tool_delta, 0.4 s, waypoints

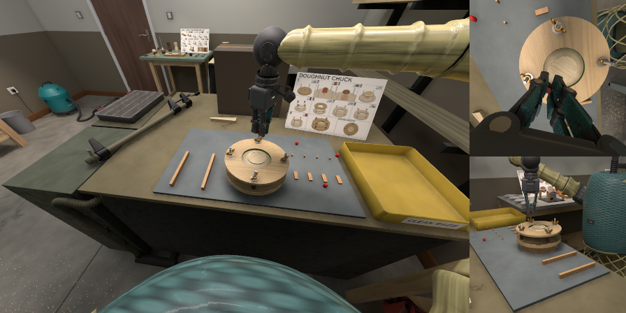R 88 303 460, 0 100 1, -63 0 -78, 10. Camera 517, 0 69 73, 100 0 0

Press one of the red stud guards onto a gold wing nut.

R430569505500499501497
